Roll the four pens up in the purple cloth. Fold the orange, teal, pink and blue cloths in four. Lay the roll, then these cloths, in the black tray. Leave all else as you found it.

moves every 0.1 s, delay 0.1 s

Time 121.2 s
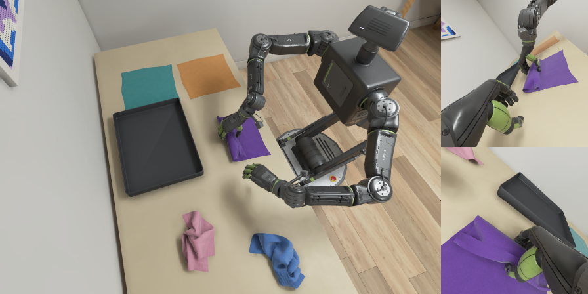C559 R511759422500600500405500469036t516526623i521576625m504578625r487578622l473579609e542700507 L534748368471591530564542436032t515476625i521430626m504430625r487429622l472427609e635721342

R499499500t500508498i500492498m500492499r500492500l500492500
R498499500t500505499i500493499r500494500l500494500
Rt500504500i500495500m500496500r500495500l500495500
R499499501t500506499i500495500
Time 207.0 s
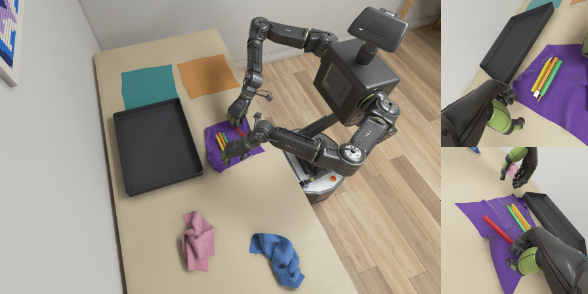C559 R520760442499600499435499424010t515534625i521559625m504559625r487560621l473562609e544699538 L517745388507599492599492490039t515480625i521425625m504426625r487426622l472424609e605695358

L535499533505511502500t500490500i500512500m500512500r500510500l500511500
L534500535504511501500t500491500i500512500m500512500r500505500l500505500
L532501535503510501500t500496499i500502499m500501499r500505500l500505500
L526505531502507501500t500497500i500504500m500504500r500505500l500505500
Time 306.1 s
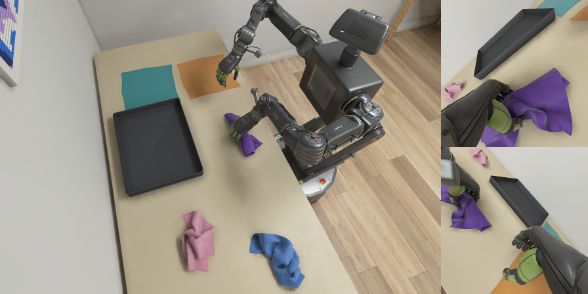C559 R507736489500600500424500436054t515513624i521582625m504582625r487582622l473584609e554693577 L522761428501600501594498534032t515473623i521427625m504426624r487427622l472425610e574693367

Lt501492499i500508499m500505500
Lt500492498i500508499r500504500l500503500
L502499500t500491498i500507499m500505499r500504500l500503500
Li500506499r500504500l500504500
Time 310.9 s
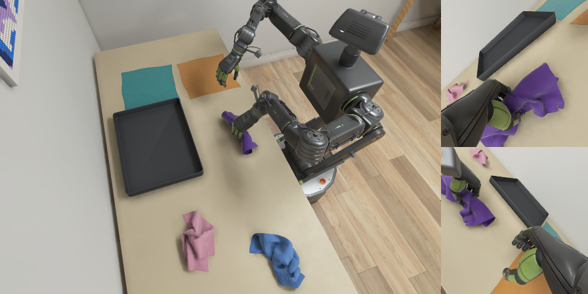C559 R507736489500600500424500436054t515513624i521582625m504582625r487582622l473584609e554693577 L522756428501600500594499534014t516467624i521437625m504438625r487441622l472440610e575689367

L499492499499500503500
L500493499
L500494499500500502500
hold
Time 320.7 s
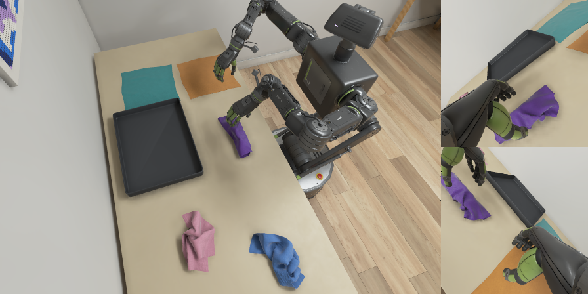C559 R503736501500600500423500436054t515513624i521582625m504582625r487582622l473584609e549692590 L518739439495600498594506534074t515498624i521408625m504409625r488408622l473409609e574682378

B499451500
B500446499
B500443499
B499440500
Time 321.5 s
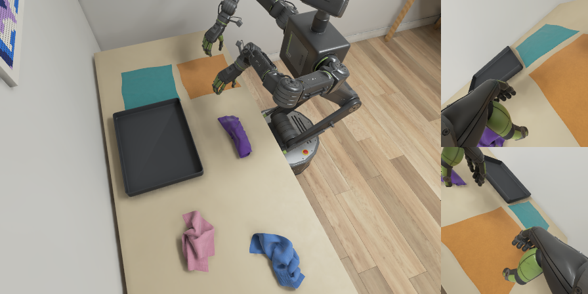C559 R486736550500600500423500436054t515513624i521582625m504582625r487582622l473584609e533692638 L501739488495600498594506533074t515498624i521408625m504409625r488408622l473409609e557682426

B499440499
B499443499
B499447500
B500451500
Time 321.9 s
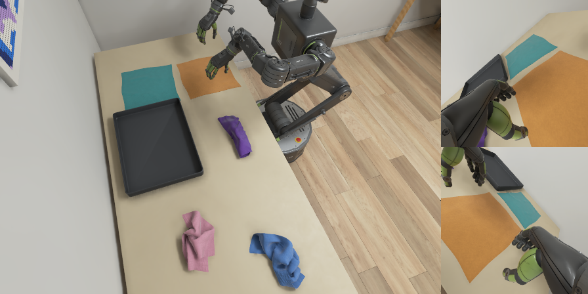C559 R479736571500600500423500436054t515513624i521582625m504582625r487582622l473584609e526692656 L493739509495600498594506533074t515498624i521408625m504409625r488408622l473409609e551682444

B500457500
R501499499 B500463500
B500471500
B500478500
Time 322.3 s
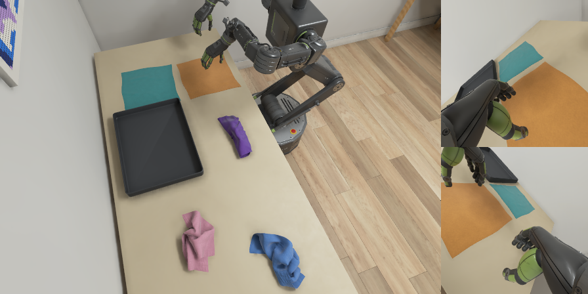C559 R472736588500600500423500436054t515513624i521582625m504582625r487582622l473584609e520692674 L487739526495600498594506533074t515498624i521408625m504409625r488408622l473409609e544682462

B500486500
B500493500
hold
hold
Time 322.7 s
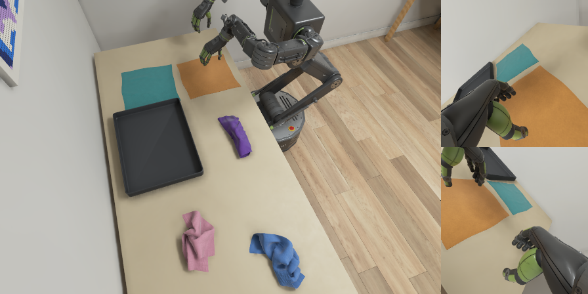C559 R471736593500600500423500436054t515513624i521582625m504582625r487582622l473584609e517692681 L485739531495600498594506533074t515498624i521408625m504409625r488408622l473409609e542682469

hold
hold
R500499493500502500500 L501499495t500499500r500501500l499498499
R500499483500504500500i500499500m500499500l500499500 L502499486r500503500l499500500
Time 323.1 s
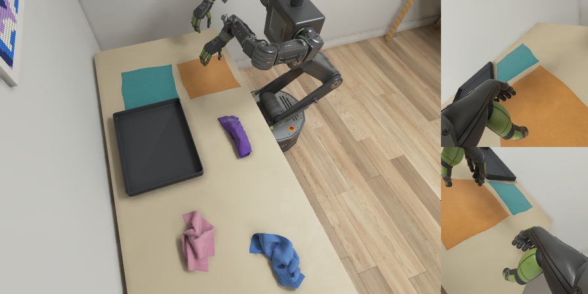C559 R471736593500600500423500437054t515513624i521582625m504582625r487582622l473584609e518692681 L485739530495600498594506533074t515498624i521408625m504409625r488408622l473409609e542682469

R500500473500505501500 L503500477t501494500i500503500m500502500
R499501466500507501500t500501500r500499500 L504500473501500499500t500496500i500505500m500505500r500504500l499500500
R498502464499508501500 L504501471t500496500i500502500m500502500
R498504465499509501500 L504501471500500499500t500491500i500505500m500503500r500504500l500501500
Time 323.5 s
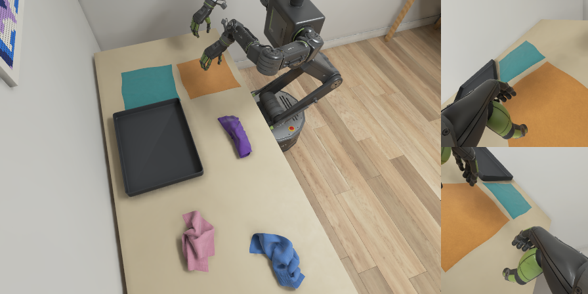C559 R470737581499600500417499444053t515513624i521581625m504581625r487581622l473583609e509688672 L486740521496600499594504533066t515493624i521412625m504412625r488412622l473412610e547684463

R498506466499509501500e478487463 L504502472500500499500t500498500i500501500m500501500e518502483
R498508466500509501500 L504504472t500493500i500505500m500503500r500504500l499501499e518503485
R498510469500508501500 L503506474t500499500i500501500m500501500l499500499
R498513474500507500500 L503509477500499499500t500494500i500504500m500502500r500503500l499500499
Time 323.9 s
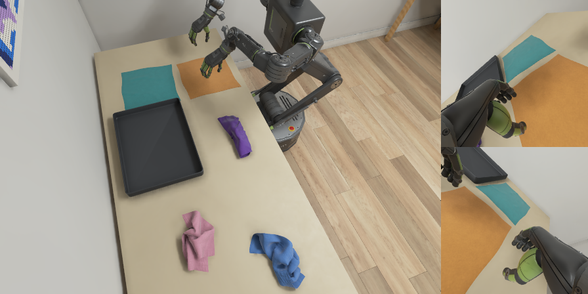C559 R468741564498600499410498457053t515513624i521581625m504581625r487581622l473583609e497682652 L487742507497600499594503533057t515487624i521416625m504414625r488416622l473418611e557686453

R498515481499506500500 L502513483t500501500m500505500l499496498
R499517487499505501500 L502516488500500500500t500496500m500502500r500502500l499498498
R500518491500504501500 L502518492t500502500i500502500m500504500l499495498
R500518493500503500500 L502519494500500500500t500497500i500502500m501500500l499500498
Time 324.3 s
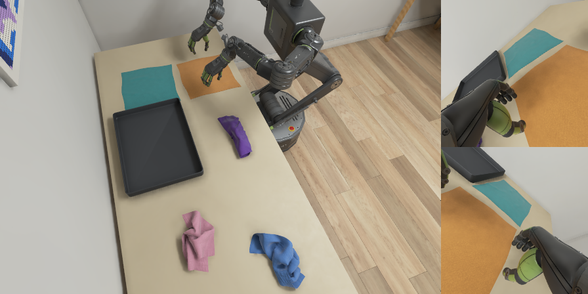C559 R467747558498600499407497463053t515513624i521581625m504581625r487581622l473583609e493684645 L488748502498600499594502534052t515485624i521418625m504417625r488418622l473417611e560690450

R500515496500502500500 L501517496t500502500m500503500l499499499
R500511499 L501512498l500501500
R501505500500501500500 L501505499
Re500497498
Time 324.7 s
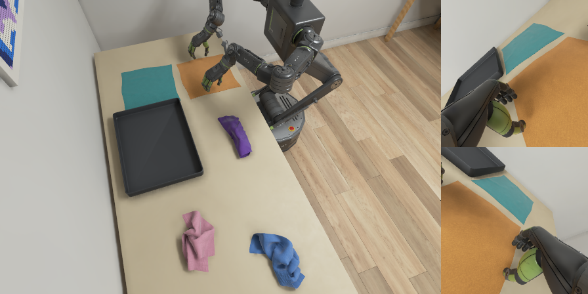C559 R467754556498600499406497466053t515513624i521581625m504581625r487581622l473583609e491688641 L488755500498600499594502534051t515486624i521420625m504420625r488419622l472416609e560694449

hold
hold
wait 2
R500500501 L500499501
hold
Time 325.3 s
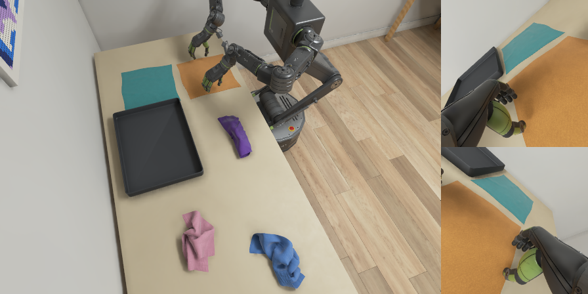C559 R467754556498600499406497466053t515513624i521581625m504581625r487581622l473583609e491687641 L488755500498600499594502534051t515486624i521420625m504420625r488419622l472417609e560694449

R500499501 L500499501
hold
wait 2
R501501501 L502501501
R501504501 L503503501e500499500
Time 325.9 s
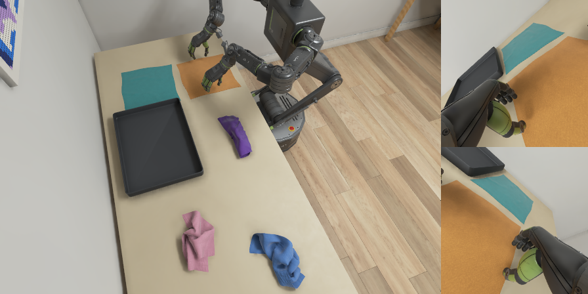C559 R467754556498600499406497466053t515513624i521581625m504581625r487581622l473583609e491687641 L488755500498600499594502534051t515486624i521420625m504420625r488419622l472417609e560694449

R502507501 L505506501
R502508501 L505507501
R502508501 L505509501
R502507501 L503507501
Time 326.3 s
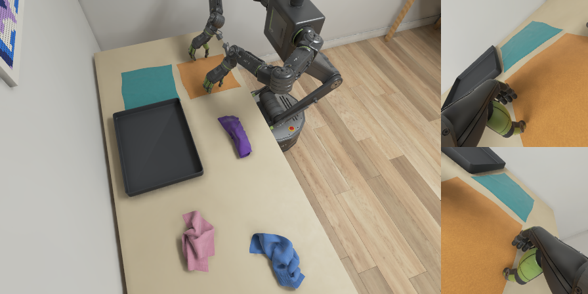C559 R467757556498600499406497466053t515513624i521581625m504581625r487581622l473583609e491688641 L489758500498600499594502534051t515486624i521420625m504420625r488419622l472417609e560695449

R501506501 L501506501
R500505500 L501505500
R500504500 L501504500
R501504501 L501503500
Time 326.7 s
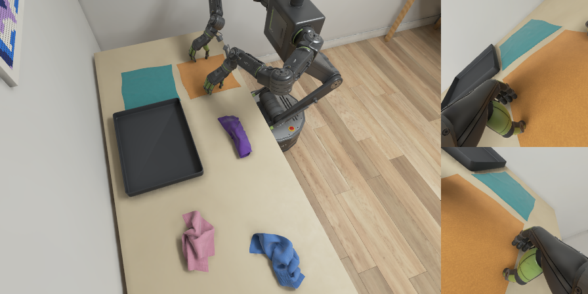C559 R467760556498600499406497466053t515512624i521581625m504581625r487581622l473583609e490690640 L490760501498600499594502534051t515486624i521420625m504420625r488419622l472417609e560697449

hold
Lt500501500
hold
Rm500499500
Lt500501500
hold
hold
Rt500502500
R501503501 Lt500502501
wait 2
L501503500
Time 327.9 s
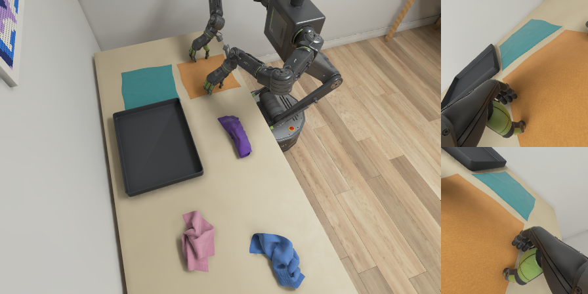C559 R467760557498600499406498466052t515513624i521581625m504580625r487581622l473583609e490690640 L490760501498600500594502534052t515487625i521420625m504420625r488419622l472417609e560697449

Rt501502500
hold
Lt501502500
Rr500495500l500495500 Lt501501500r500505500l500505500
Rt500508500i500496500m500498500r500494500l500494500 Lt501495500i500503500m500502500r500506500l500507500
Rt501515498i500493499m500496499 Lt501500500i500501500m501500500r500502500l500503500
Rt501519497i500491499m500495499 Lt501493500i500504500m500502500r500503500l500503500
Rt501517497i500491499m500494499r500497500l500497500 Lt501486498i500506499m500504499r500503500l500502500
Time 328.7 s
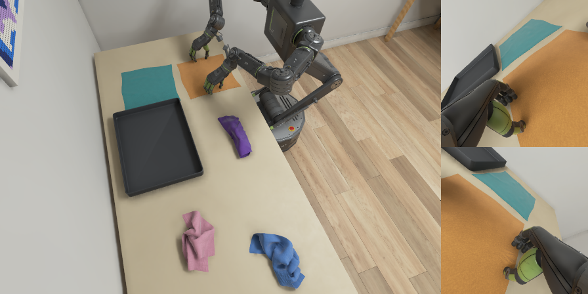C559 R467760557498600499406498466040t515521624i521576625m504578625r488576622l473577609e490690640 L490760501498600500594502534049t515486624i521421625m504421625r488423622l472422610e560697449

Rt500508499m500495500r500495500l500495500 Lt502479497i500510499m500506499
Rt500500501i500497500m500496500r500494500l500494500 Lt502481496i500509498m500506499r500504500l500503500
Rt500496502m500497501r500494500l500494500 L501503500t501492499i500506500m500505500r500505500l500505500
R502502501t500495502r500495500 Lt500500501m500504500r500506500l500507500
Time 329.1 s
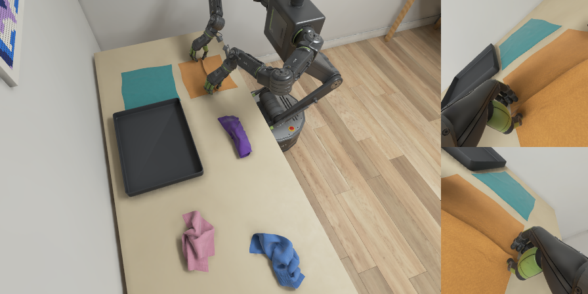C559 R467760556497600499406497466023t516532622i521569624m504572624r488571622l473573609e490690640 L490761501498600499594502534025t516468622i521430624m504426624r488427622l472425609e560697449

Ri500500501m500498501l500497500 Lt499505502i500501501m500503501r500505500
Rt499495501 Lt499505501r500504500l500504500
Rt499494501i500501500m500500501r500501500l500501500 Lt499506501i500498500m500500501r499500500l500499500
Rt499491501i500504500m500503500r500506500l500505500 Lt499510502i500495501m500497501r500495500l500495500
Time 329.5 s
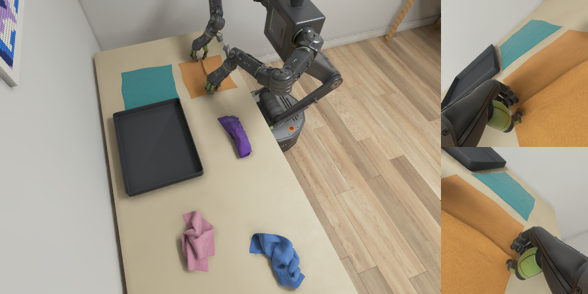C559 R467760556497600499406497466024t516530623i521569625m504570625r488566622l473568609e490690640 L490761501497600499594503534022t516468623i521432625m504430625r488433622l472431609e560697449

Rt499490501i500505500m500504500r500508500l500508500 Lt499511502i500494501m500495501r500492500l500492500
R502503501t500490501m500505500r500507500 Lt499511502i500494501r500493500l500493500
Rt500491501 L502503500t500511501m500496500
Rt500491502m500503501 Lt500511501i501497500m500497500
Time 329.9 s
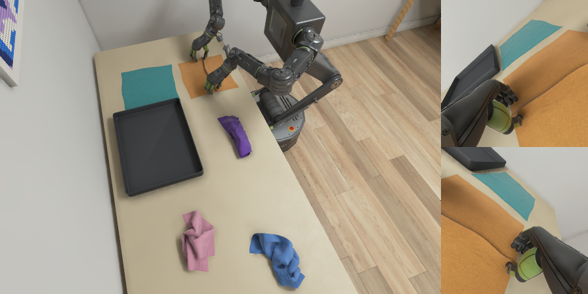C559 R467760556497600499406497466033t515525623i521573625m504573625r488573622l473575609e490690640 L490761501497600499594503534032t515474624i521427626m504427625r488427622l472424610e560697449

Rt500491502 Lt500511501i500499500
Rt500496501i500501500r500497500l500497500 Lt500504501i500502499r500504500l500504500
Rt500505500i500498500m500499500r500495500l500495500 Lt501495500i500505499m500502500r500506500l500506500
Rt501512498i500495499m500497499 Lt501487498i500508499m500504499
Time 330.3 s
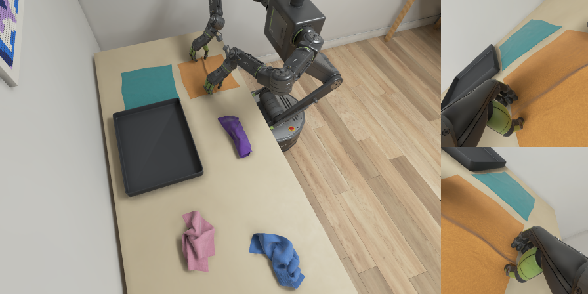C559 R467759556498600499406497466040t515520624i521574625m504576626r488574622l473576609e490690640 L490760501498600499594502534040t515480624i521425626m504424625r487426622l472424610e560697449

Rt501517497i500492499m500495499 Lt502481496i500509499m500506499
Rt501517496i500492499m500495499r500498500l500498500 Lt502482496i500508499l500502500
Rt501512497i500493499m500495499r500497500l500497500 Li500506499m500504500r500502500l500503500
Rt500504499i500496500m500496500r500496500l500496500 Lt500498500m500503500r500504500l500504500
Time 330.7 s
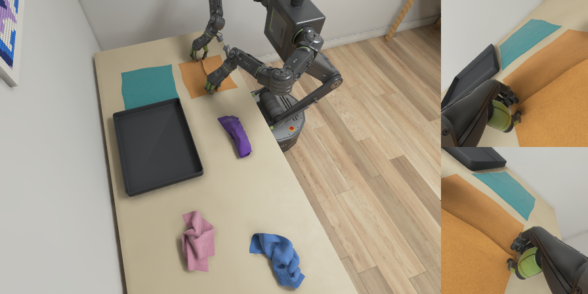C559 R467760557497600499406497466019t516535622i521567624m504571624r488570622l473571609e490690640 L490761501498600499594502534016t516463621i521435624m504430624r487431622l472429610e560697449

Rt500497501i500499500r500496500l500496500 Lt499504502i500501500r500505500l500504500
Rt499494502i500501501m500499501r500496500l500497500 Lt499507503i500499501m500501501l500504500
R502502501t499494502i500502501 Lt499506502i500498501
Rt499494502i500502501r500500499l499500500 Lt499506502i500497501m500500501r500499500l500500499
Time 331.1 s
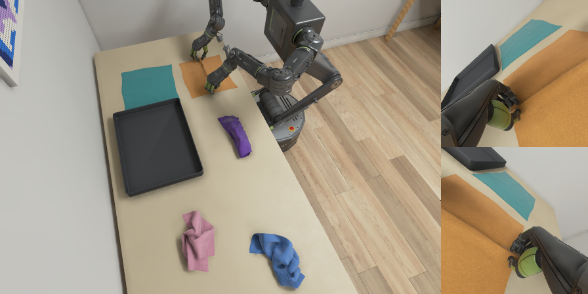C559 R467760556497600499406497466013t516537622i521563624m504567624r488565622l473567609e490690640 L490761501497600499594503534012t516463622i521438624m504433624r487436622l472434610e560697449

Rt499492502i500504501m500502501r500502500l500501500 Lt499507502m500501501r500498500l500498500
Rt499491502i500503501m500499501r500503500l500503500 Lt499508502i500497501r500497500l500496500
Rt500494502i500500501m500497501r500501500l500501500 L502503501t499506502i500499501m500503501r500500499l500499500
Rt500502500i500498500m500500501r500497500l500497500 Lt500499500i500501500m500499500r500504500l500503500
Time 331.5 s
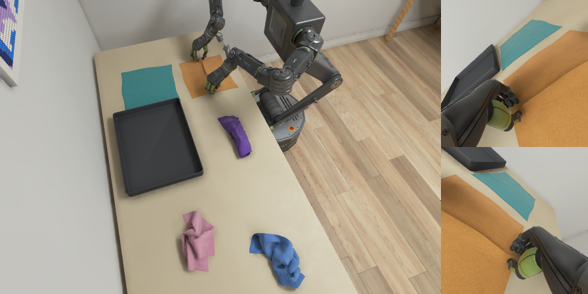C559 R467760556497600499406497466020t515532623i521566625m504567625r488566622l473568609e490690640 L490761501497600499594503534017t516466623i521435625m504434625r487434622l472432609e560697449

Rt501511497i500494498m500498499 Lt500493499i500504499m500501500l500504500
Rt502516495i500492497m500497498r500496500l500496500 Lt501491498i500505499m500501499r500504500l500504500
R502503501i500493498m500497499 L502503500t501492498i500505499
Rt501508497m500498500 Lt501490496i500506498m500503499l500502500
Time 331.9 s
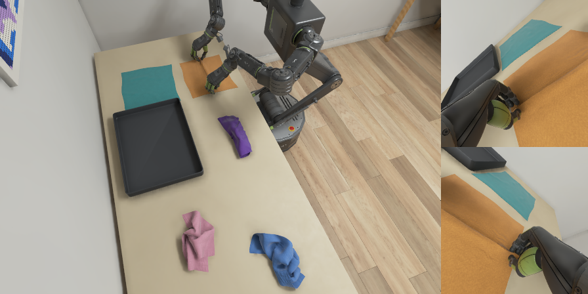C559 R467760557497600499406497466004t516543620i521559623m504564623r488562622l473564609e490691640 L490761501497600499594503534008t516460622i521439624m504435624r487439621l472436609e560697449

Rt500506498i500496499 Lt501492497r500501500
Rm500499500r500499500l500499500 Li500505499m500503500
Rt500506498i500495499m500498500 Lt500493498m500503500
Rt500507498r500498500l500498500 Lt500492497i499505499m500504500r500501500
Lt500492497i499506498m500504499r500502500l500502500
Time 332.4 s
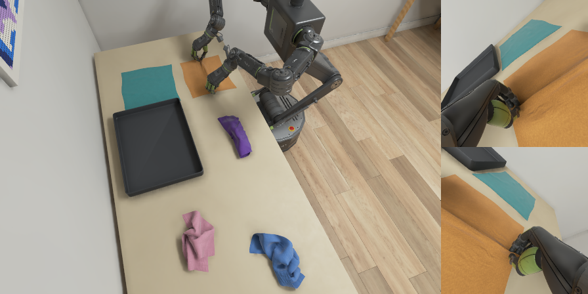C559 R467760557497600499406497466001t516544620i521559624m504562623r488561622l473563609e490691640 L490761501497600499594503534001t517455621i521442624m504436624r487440621l472438609e560697449

R502502501i499494498m500498500l500498500 Lm500504499
Rt501508497r500499500
Ri499493498 Lt501495498m500502500r500501500
Rr500499500 Lt501494498l500501500
Rt501508497m500498500 Li500505499r500501500
Rr500499500l500499500 Li500506499m500501500r500501500
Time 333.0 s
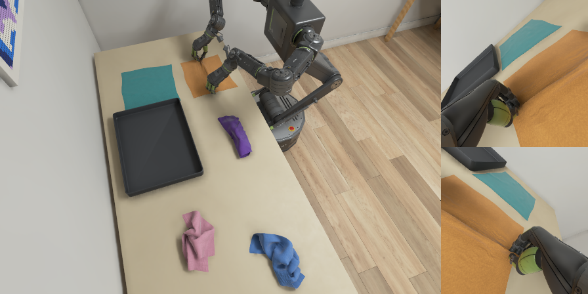C559 R468760556497600499406497466000t516545621i520559624m504561624r488558622l473561609e490691640 L490761501497600499594503534000t516452620i521443624m504441623r487442621l472441609e560697449

Ri500492498 Lt501494498i500506498r500501500l501501500
Li500507498m500502500r500501500
Rt501509497r500499500 Lt501493497r500502500l500502500
Ri500492498m500498500l500499500 L502502501
Lt501492497m500501500
Rt501510496i500491497m500497499r500499500 L502502501
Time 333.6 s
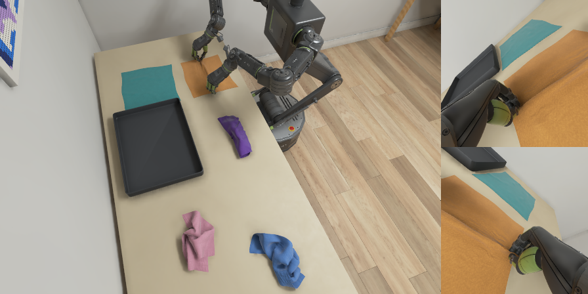C559 R467760557497600499406497466000t516545621i521559624m504560624r488557622l473560609e490690640 L490761501497600499594503534000t516452620i521444624m504443623r487444621l472442609e560697449

R501502501l500499500 L502501501i499508498m500501500
Rm500497499r500499500 L502499500t501494498i499507498r500501500l500501500
R501500501 L501496500t501496499i500506498
R501499501 L500493500t501498499
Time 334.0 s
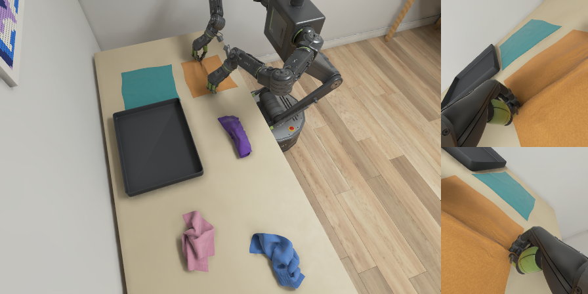C559 R467760557497600499406497466000t516545621i521559625m504559624r488556622l473558609e490690641 L490761501498600499594502534000t515452621i521443625m504443624r487445621l472443609e560697449

R501498501i499491497 L500492500t501501501i500504499m500499501r500499500l500499500
R501497501 L500494501t500510502i500498500m500496501r500495500l500495500
Rl500499500 L501496501t499515503i500495501m500495502r500492500l500493500
Rt501511496i500490497r500499500 Ll500493500
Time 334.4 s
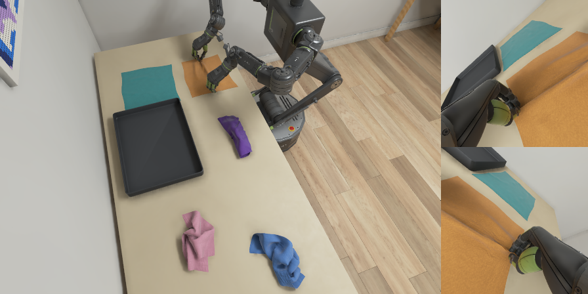C559 R468759557498600499406497466000t516545621i521559625m504558624r488556622l473558609e491690641 L490758501498600499594502534000t516457622i521443625m504441624r488443621l472441609e560696449

hold
Li500498500m500499500
Rt501511495i499489496m500497499r500499500l500499500
Lt500503500i500497500m500497500r500497500l500498500
L500499500
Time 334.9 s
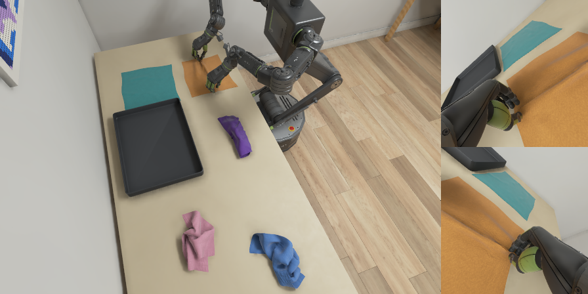C559 R468759557498600499406498466000t516545622i521559625m504558624r488555622l473557609e491690641 L490758501498600499594502534015t515468624i521438625m504438625r487438621l472435609e560696449

R501498500 Lr500498500
hold
Lt501504500i500497500m500497500r500497500l500497500
hold
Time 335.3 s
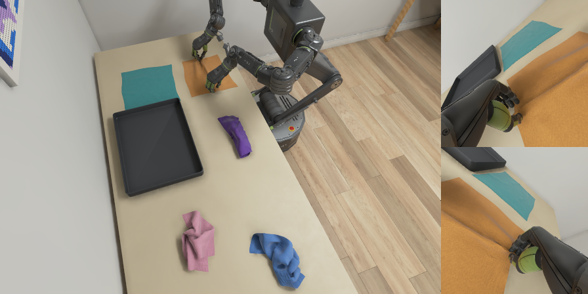C559 R468759557498600499406498466000t516545622i521559625m504557624r488554622l473556609e491690641 L490758501498600499594502534020t514470624i521436626m504436626r487435621l472433609e560696449

hold
Lt500501500
Lt500504500i500496500m500496500r500496500l500496500
L501498500
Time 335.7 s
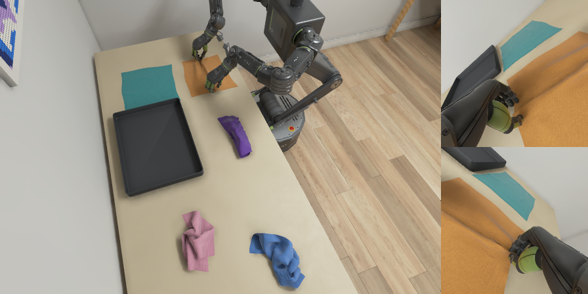C559 R468759557498600499406497466000t516545622i521559625m504557624r488554622l473556609e491690641 L490758501498600499594502534026t515474624i521433626m504433626r487432621l472431609e560696449

R501498501
hold
Lt500505500i500495500m500495500r500495500l500495500
hold
